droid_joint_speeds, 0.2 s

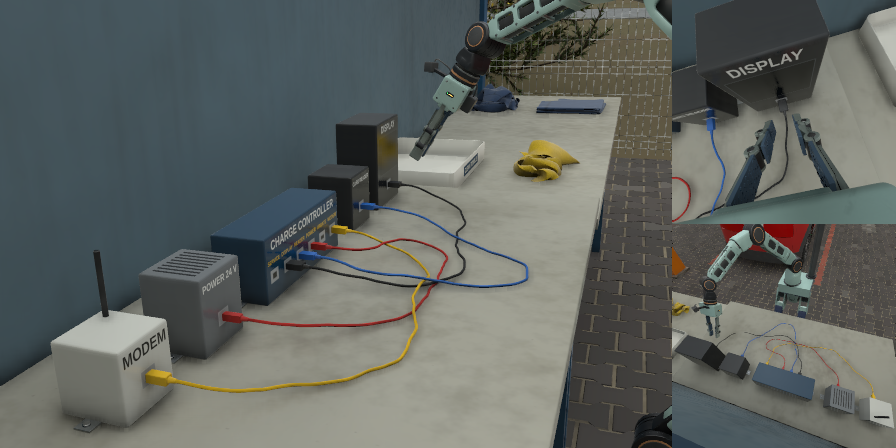R joints 39 45 15 72 8 38 -37, 692 -304 995, 51 1 -86, 1 -100 0, 33. Torso joints 348. Base. Camera 235 1278 1345, 37 -88 -31, -92 -38 -4

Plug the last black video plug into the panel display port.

[0.29, -0.55, 0.12, 0.53, 0.11, 0.06, -0.15, 0.76, 0.000, 0.000, 0.000, 0.00]
